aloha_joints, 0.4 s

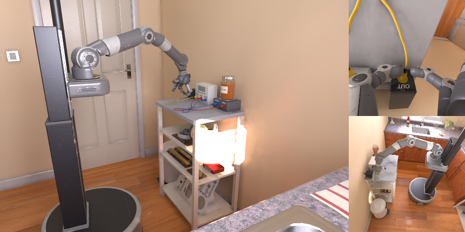R joints -19 66 13 56 -23 51 -89, 770 355 896, 20 18 -96, -26 96 12, 13, tips 0 -19 157, 30 124 158, 0 17 160, -30 121 160. Torso joints 829. Base. Camera 67 -1358 1292, 32 90 -30, 94 -34 -1
[-0.333, 1.158, 0.220, 0.982, -0.398, 0.886, -1.552, 0.09, 0.000, -0.019, 0.157, 0.030, 0.124, 0.158, 0.000, 0.017, 0.160, -0.030, 0.121, 0.160, 0.829, 0.000, 0.000, 0.000]

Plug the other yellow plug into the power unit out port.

[-0.336, 1.068, 0.215, 1.087, -0.397, 0.873, -1.521, 0.32, 0.000, -0.038, 0.159, 0.030, 0.124, 0.158, 0.000, 0.036, 0.161, -0.030, 0.125, 0.157, 0.829, 0.000, 0.000, 0.000]
